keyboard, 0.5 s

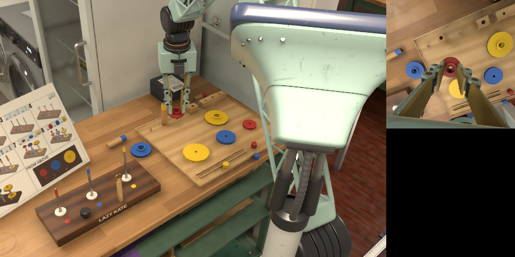R -27 865 1234, 1 100 1, 98 -1 18, 32. Base. Camera 1012, 2 62 79, 100 -4 0

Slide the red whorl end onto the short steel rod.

> a68 r42 s89 x32
